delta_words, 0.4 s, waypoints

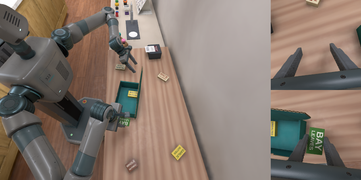R -65 724 220, 25 96 14, -20 19 -96, 43. L -1 809 700, 52 85 -8, -14 0 -99, 81. Base. Camera 878, 0 86 51, 100 0 0

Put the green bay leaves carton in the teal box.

R right 28 down 33 away 146 tipnear 14 ccw 1 tipright 15 close 3 L away 1 tipaway 0 B500500500
